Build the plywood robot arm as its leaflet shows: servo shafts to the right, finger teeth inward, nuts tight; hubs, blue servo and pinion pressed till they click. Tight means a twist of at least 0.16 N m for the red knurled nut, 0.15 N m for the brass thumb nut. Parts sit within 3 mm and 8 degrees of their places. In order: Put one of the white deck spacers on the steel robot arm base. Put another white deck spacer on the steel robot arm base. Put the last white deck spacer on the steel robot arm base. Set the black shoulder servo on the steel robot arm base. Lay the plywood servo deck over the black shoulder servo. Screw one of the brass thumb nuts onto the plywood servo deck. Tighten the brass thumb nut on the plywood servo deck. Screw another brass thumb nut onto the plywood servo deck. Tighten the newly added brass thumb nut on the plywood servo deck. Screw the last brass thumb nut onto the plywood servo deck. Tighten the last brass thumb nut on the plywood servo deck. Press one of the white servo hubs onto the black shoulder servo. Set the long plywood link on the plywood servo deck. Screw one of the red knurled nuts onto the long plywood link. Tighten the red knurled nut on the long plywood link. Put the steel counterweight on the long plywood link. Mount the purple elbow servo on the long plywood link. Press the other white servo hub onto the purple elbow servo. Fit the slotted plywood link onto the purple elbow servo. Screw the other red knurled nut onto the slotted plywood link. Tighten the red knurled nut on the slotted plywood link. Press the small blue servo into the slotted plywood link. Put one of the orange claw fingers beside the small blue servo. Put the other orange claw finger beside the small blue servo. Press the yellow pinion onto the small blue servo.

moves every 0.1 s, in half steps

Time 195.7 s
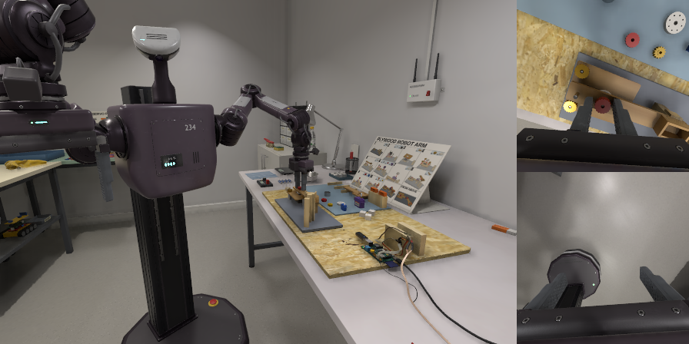C512 R431528330500600500426500433110e366456369 L545580508500600500557500418030e493480552

L498498501500394500500e503520509
L498500501500392500500
L498500501500392500500
L498498501502392499500
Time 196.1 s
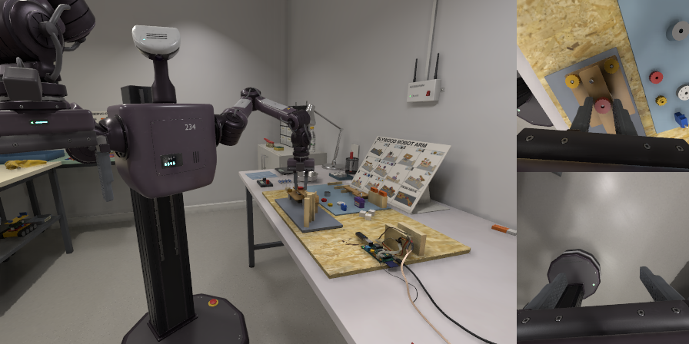C512 R431528330500600500426500433110e366456368 L545580509500600500599500485030e493483554

L498498501502392499500
L497498499499394498500e501496497
L498500501499394498500
L498498501500392500500
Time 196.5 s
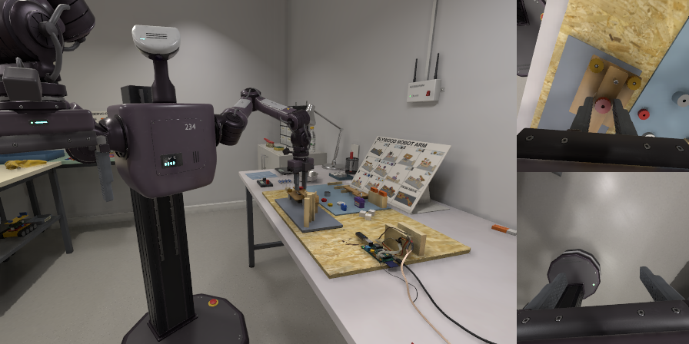C512 R431528330500600500426500433110e366456368 L545580508500600501578499562030e493484555

L498498501498392501500
L498498501498394501500e501494496
L498500501500394500500
L498498501500400500500
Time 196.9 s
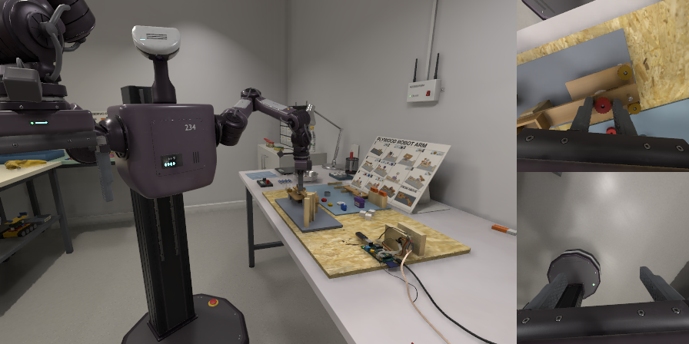C512 R431528330500600500426500433110e366456368 L545580508500600500509500600030e493484554

L498498501499438498500
L496500501500478500500
hold
L498498501500500500470
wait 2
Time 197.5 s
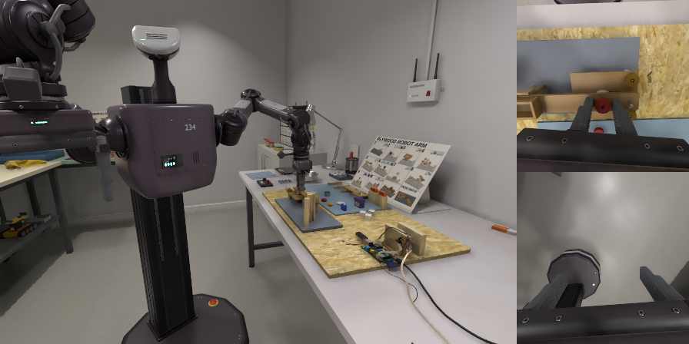C512 R431528330500600500426500433110e366456369 L545580509500600500491500600030e493485555

hold
hold
hold
hold
hold
